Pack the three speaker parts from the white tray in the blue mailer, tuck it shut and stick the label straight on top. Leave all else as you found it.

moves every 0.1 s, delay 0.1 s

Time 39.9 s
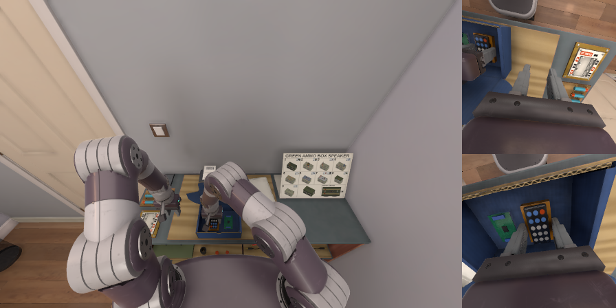C544 R478706329500600502400500500051e499587305 L434676324500600498400500501036e443556296

R500482494499501500500
R500473491
R501467490 L501499499501501500500
R501464490499500500500 L502498499506504502500
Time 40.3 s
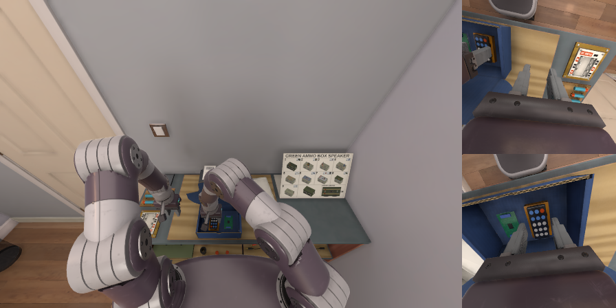C544 R478696326500600501400500501051e501577301 L434676324500600499400500501036e443556296

R502465490499499500485 L503497499511508503500
R508471493499492500500 L504497499513510504500
R515478497499485500500 L504497499512509504500
R520483499499482500500 L504497499511509504500
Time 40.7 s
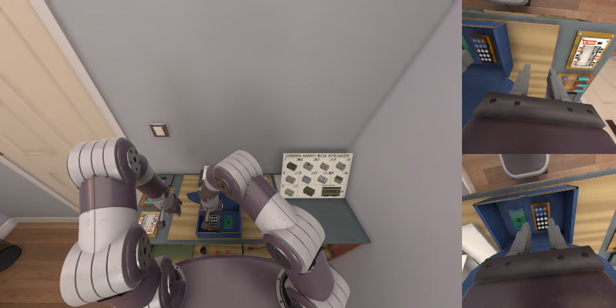C544 R481683324500600500401500489036e507567297 L435675325496599516401493514036e445554291

R524485499498482499500e508492498 L503497499511510505500e502497496
R528486499498482499500 L504497499512510505500
R532488499499482500500 L504498499512509505500
R535489499499482500500 L504497499511508506500
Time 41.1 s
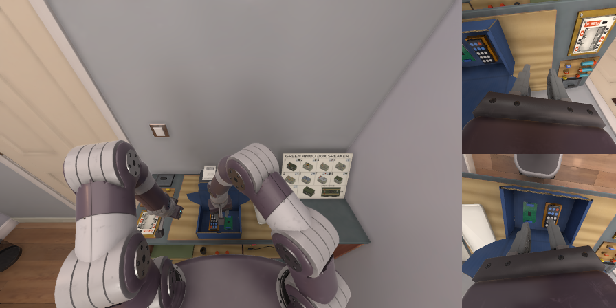C544 R493678323501600498407500462036e515561297 L436675324492594534405483526036e446554289

R537490499499482500500 L503497499511508507500
R541492498499482500500 L503497499511509507500
R543494498499482500500 L504497499511509506500
R538496499499485499500 L503498499509507505500
